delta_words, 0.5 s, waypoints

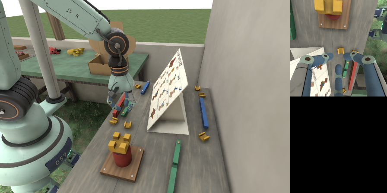R -92 366 455, 0 100 -2, -77 1 64, 29, tips 0 -23 144, 19 11 143, -19 11 143. Base. Camera 527, -1 57 82, 100 3 0

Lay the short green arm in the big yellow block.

R down 66 away 192 tipaway 1 ccw 21 open 16t500492503i507504503m493504503 B500500500
